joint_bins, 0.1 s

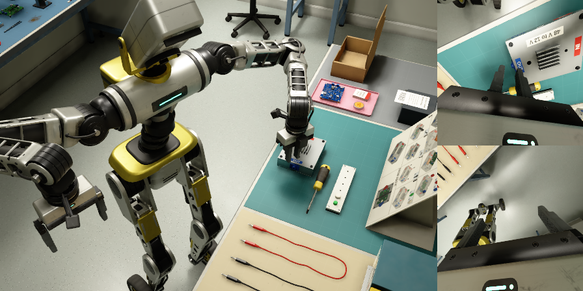R joints 10 111 13 112 119 -103 25, 310 -394 1199, 0 0 -100, 0 -100 0, 110. L joints 18 73 -30 129 71 -92 -145, 312 311 931, 1 0 -100, 20 98 0, 23. Torso joints 469. Base. Camera 936 -515 2005, -54 45 -71, 65 76 -2

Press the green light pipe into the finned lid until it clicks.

128 128 128 128 128 128 128 255 141 111 126 111 122 116 157 54 128 128 128 128
